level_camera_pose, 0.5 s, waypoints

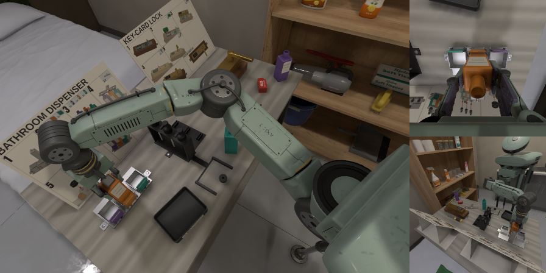R -331 606 243, 1 100 0, -55 1 -83, 45. Base. Camera 1509, -7 83 55, 100 9 0
R417652311501600500445501417045 B500500500

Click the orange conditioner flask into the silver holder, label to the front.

R417660311500600500446500416037
